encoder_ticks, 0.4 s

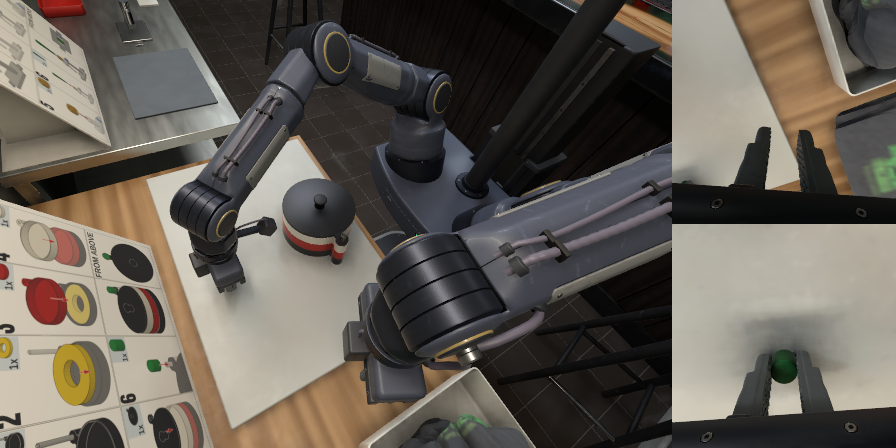R joints -12 68 14 51 -34 71 32, 620 -27 28, 0 0 -100, 0 100 0, 21. L joints -5 26 -1 80 -20 77 -18, 508 244 201, 0 0 -100, 46 89 0, 22. Torso joints 477. Base. Camera 641 274 631, -38 -44 -81, -86 49 13
1910,2819,2203,2634,1666,2861,2408,21,1990,2341,2038,2959,1820,2919,1847,22,477,0,0,2048

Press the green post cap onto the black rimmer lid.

1895,2757,2205,2706,1674,2861,2437,0,1990,2340,2038,2961,1820,2918,1847,22,478,0,0,2048
